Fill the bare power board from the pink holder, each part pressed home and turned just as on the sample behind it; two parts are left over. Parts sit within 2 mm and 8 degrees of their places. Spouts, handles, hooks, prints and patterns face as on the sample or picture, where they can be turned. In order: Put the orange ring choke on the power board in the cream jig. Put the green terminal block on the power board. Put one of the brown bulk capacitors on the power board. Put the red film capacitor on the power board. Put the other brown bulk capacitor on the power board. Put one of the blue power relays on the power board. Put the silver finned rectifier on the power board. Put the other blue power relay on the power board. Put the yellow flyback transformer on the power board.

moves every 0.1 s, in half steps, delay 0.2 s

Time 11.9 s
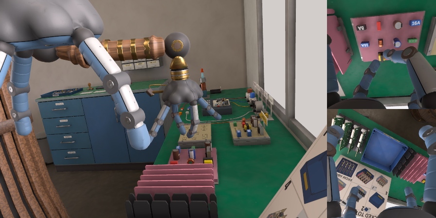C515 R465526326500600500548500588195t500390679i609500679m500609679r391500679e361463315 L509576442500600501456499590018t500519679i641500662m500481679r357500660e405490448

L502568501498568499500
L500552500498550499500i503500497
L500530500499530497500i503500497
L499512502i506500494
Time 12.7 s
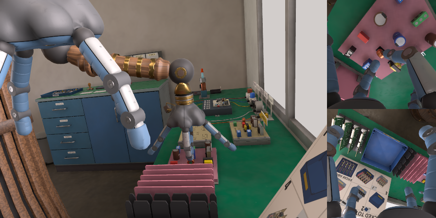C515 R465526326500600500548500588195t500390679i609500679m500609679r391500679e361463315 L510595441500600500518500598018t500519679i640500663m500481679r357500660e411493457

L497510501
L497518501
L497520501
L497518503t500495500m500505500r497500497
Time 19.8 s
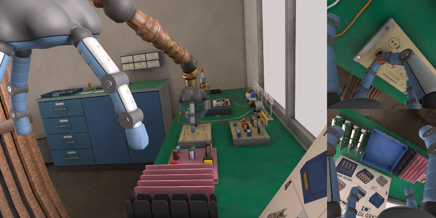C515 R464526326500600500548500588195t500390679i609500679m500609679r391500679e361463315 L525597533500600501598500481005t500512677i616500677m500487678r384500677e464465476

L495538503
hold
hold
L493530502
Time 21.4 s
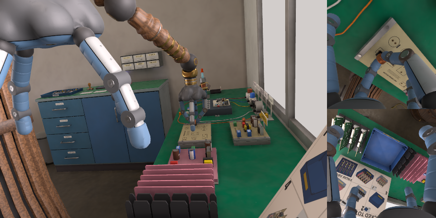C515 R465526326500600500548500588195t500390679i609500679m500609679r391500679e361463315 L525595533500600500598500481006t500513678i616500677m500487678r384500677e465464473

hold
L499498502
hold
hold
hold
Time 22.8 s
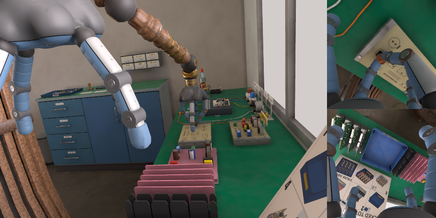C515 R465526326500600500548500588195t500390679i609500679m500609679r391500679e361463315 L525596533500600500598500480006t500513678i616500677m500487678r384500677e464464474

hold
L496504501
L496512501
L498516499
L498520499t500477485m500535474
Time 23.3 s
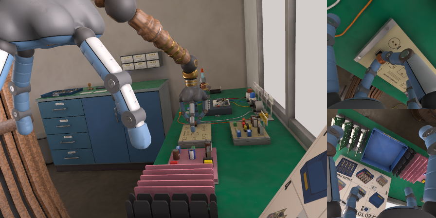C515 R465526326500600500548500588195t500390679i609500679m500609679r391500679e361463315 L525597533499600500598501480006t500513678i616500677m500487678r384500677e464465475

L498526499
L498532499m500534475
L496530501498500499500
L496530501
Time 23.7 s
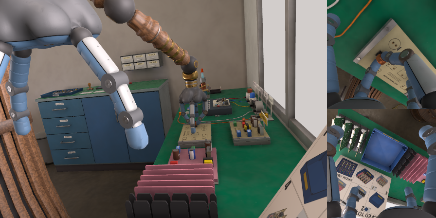C515 R464526326500600500548500588195t500390679i609500679m500609679r391500679e361463315 L525598533500600501598500480005t500512677i616500677m500487678r384500677e464465477

hold
hold
L496516501
L496506501t500483490m500527483
L496502501t500494497m500510495
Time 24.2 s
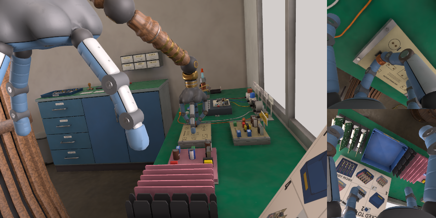C515 R464526326500600500548500588195t500390679i609500679m500609679r391500679e361463315 L525598533500600500598500480005t500511677i616500677m500486677r384500677e464466477

L496498499t500500499m500500499
L496496499t500501499m500499499
Lt500501499m500499499
hold
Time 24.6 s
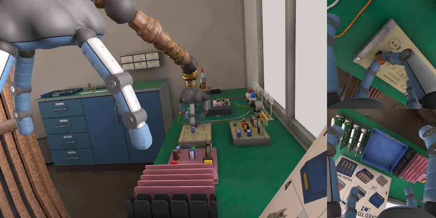C515 R465526326500600500548500588195t500390679i609500679m500609679r391500679e361463315 L525598533500600500598500480008t500513678i616500677m500485678r384500677e464465475

L497496501
L497488501
L498474499e508484488
L498458499t500498499e512476476
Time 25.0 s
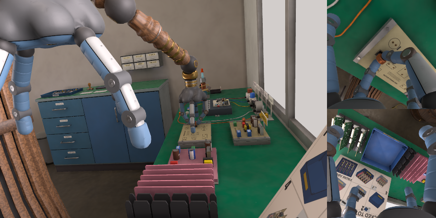C515 R465526326500600500548500588195t500390679i609500679m500609679r391500679e361463315 L525598533500600500598500480011t500515677i616500677m500484678r384500677e464465475

L498444499m500501500e510474469
L498436499t500501500i511500494m500500501r489500494e508474467
L497436497t500505502i520500489m500497501r483500491e508472467
L495444484t500506502i520500488m500496501r483500490e504474461
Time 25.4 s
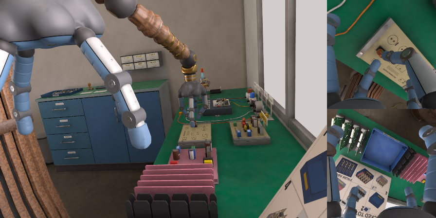C515 R465526326500600500548500588195t500390679i609500679m500609679r391500679e361463315 L525589533501600500598499480010t500514677i616500677m500484678r384500677e466461469

L492454466i518500487r484500490e496476455
L486470437i512500491r487500490e483482442
L484486411i510500493m500501500r488500491e472486430
L480498397t500499500m500501500e464490428
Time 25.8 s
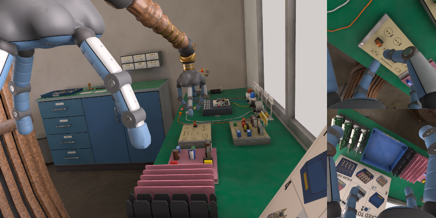C515 R465526326500600500548500588195t500390679i609500679m500609679r391500679e361463315 L524577529501600500598499480018t500519678i636500665m500481679r366500667e466455459

L479506393e460492433
L481522393499498502500e459498445
L481538393e459506458
L481552395e460514468
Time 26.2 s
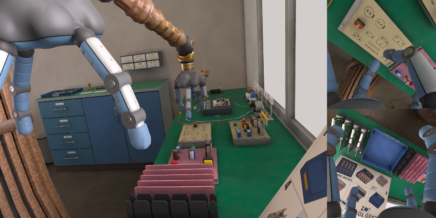C515 R465526326500600500548500588195t500390679i609500679m500609679r391500679e361463315 L521576507501600500598499480018t500519679i645500658m500481679r354500658e458452443

L482560398500500500500e461518477
L481562402e467522485
L484556413e473522493
L488542444
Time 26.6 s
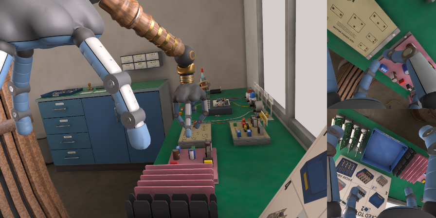C515 R465526326500600500548500588195t500390679i609500679m500609679r391500679e361463315 L517587483500600500598500481017t500518678i645500659m500481679r354500658e449454434

L495526471
L497512491
hold
hold
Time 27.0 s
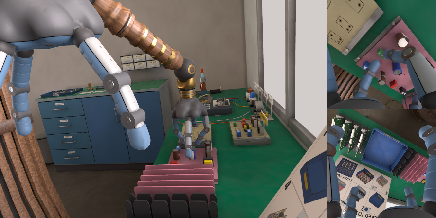C515 R465526326500600500548500588195t500390679i609500679m500609679r391500679e361463315 L515597469500600501598500481017t500518678i645500659m500481679r354500658e444458433

hold
L497500501
hold
hold
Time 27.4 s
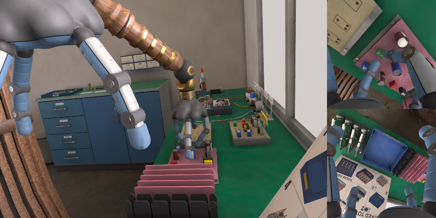C515 R465526326500600500548500588195t500390679i609500679m500609679r391500679e361463315 L514597469500600500598500481017t500518678i645500659m500481679r354500658e444458433

L499500504
hold
hold
hold
L500504500500498500500
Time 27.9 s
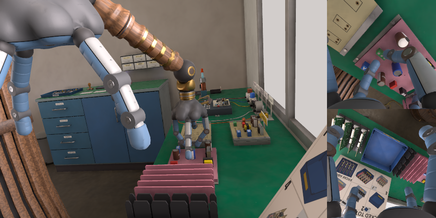C515 R465526326500600500548500588195t500390679i609500679m500609679r391500679e361463315 L514598469500600500598500481017t500518678i645500659m500481679r354500658e444459434

L500512500
L499516502
L499514504t500498500m500503500
L499510504t500496500m500505500
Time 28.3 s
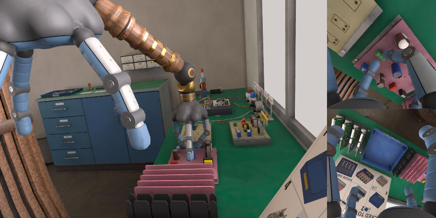C515 R465526326500600500548500588195t500390679i609500679m500609679r391500679e361463315 L514600469500600500598500482017t500518678i645500659m500481679r354500658e444459435

Lt500496500m500505500
L497500501t500496500m500505500
Lt500500499m500502499
Lt500491495i499500501m500514492r502500502
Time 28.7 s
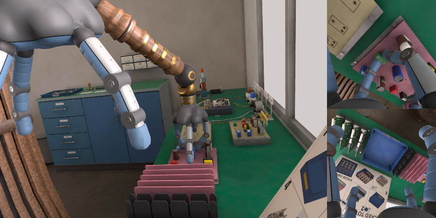C515 R465526326500600500548500588195t500390679i609500679m500609679r391500679e361463315 L515602469500600500598500482011t500515679i645500659m500485679r354500658e444461437

L499498502t500483489i496500504m500526482r505500505
L499488502t500476484i492500507m500534474r509500508
L499476504i491500507m500533475r509500507
L497464516i492500506r508500506
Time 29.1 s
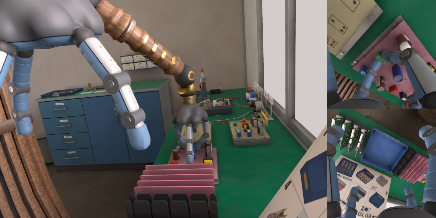C515 R465526326500600500548500588195t500390679i609500679m500609679r391500679e361463315 L515601469500600500598500482007t500514678i643500661m500487678r357500661e444461437

L498456533i492500506r508500506
L499460569i492500505r508500505e523484507
L496472606i492500505r508500505e535496530
L497486623i496500502e537510549
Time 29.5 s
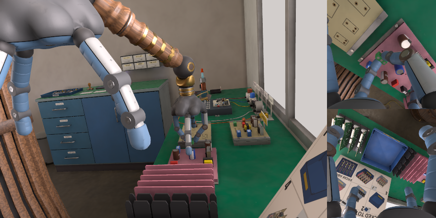C515 R465526326500600500548500588195t500390679i609500679m500609679r391500679e361463315 L515593474500600500598500482006t500513677i633500668m500487678r367500668e444457433

L497496627i495500503r506500504e537518562
L497506627i495500503r506500503e538524573
L496512625e535526580
L497518621e532528586
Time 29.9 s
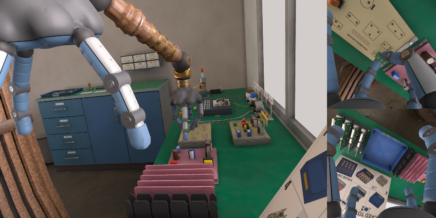C515 R465526326500600500548500588195t500390679i609500679m500609679r391500679e361463315 L514591501500600500598500482006t500513677i625500673m500487678r375500673e452458442

L496522612501500498500i498500501r503500501e525528586
L495518580r504500502e515520564
L498512546
L498506518i499500500r504500501
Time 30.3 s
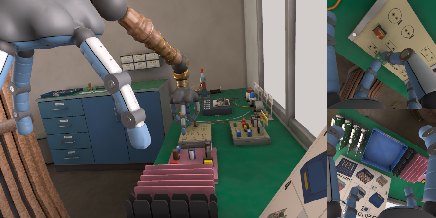C515 R465526326500600500548500588195t500390679i609500679m500609679r391500679e361463315 L514596527499600500598501482006t500513677i622500675m500487678r380500675e459464460

L497500503
Li498500500
Li497500501
Li496500502
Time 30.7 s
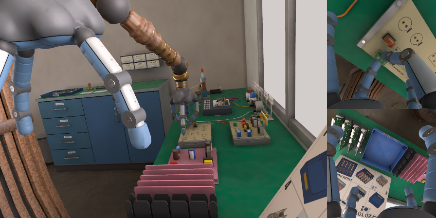C515 R465526326500600500548500588195t500390679i609500679m500609679r391500679e361463315 L514597530500600500598500482006t500513677i620500675m500487678r385500677e460466465

hold
hold
L500496500
hold
